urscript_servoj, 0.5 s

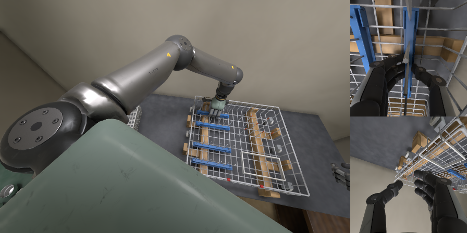R joints 110 97 -112 107 -54 18 -43, 492 -451 267, 46 45 -76, -81 57 -16, 25, tips 0 -22 145, 23 20 147, 0 21 146, -23 20 147. L joints 91 3 -125 61 -59 20 -8, 607 54 89, -4 -1 -100, 94 34 -4, 7, tips 0 12 144, 23 -14 146, 0 -13 146, -23 -12 146. Torso joints 850. Base. Camera 109 34 733, 45 29 -85, 54 -84 0
servoj([1.9136, 1.6999, -1.9505, 1.8700, -0.9456, 0.3222, -0.7567]) # right
rq_move(205) # right
set_thumb([0.000, -0.022, 0.145]) # right
set_index([0.023, 0.020, 0.147]) # right
set_middle([0.000, 0.021, 0.146]) # right
set_ring([-0.023, 0.020, 0.147]) # right
servoj([1.5936, 0.0482, -2.1853, 1.0607, -1.0347, 0.3476, -0.1347]) # left
rq_move(240) # left
set_thumb([0.000, 0.012, 0.144]) # left
set_index([0.023, -0.014, 0.146]) # left
set_middle([0.000, -0.013, 0.146]) # left
set_ring([-0.023, -0.012, 0.146]) # left
set_torso([0.850])
set_base([0.000, 0.000, 0.0000])

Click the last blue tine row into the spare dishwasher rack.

servoj([1.9150, 1.6993, -1.9484, 1.8697, -0.9488, 0.3230, -0.7558]) # right
set_index([0.023, 0.021, 0.146]) # right
set_middle([0.000, 0.020, 0.146]) # right
set_ring([-0.023, 0.021, 0.147]) # right
servoj([1.5921, 0.0485, -2.1853, 1.0643, -1.0366, 0.3453, -0.1329]) # left
rq_move(255) # left
set_thumb([0.000, 0.002, 0.139]) # left
set_index([0.023, -0.009, 0.144]) # left
set_middle([0.000, -0.008, 0.144]) # left
set_ring([-0.023, -0.006, 0.144]) # left
set_torso([0.849])
set_base([0.000, 0.000, 0.0001])
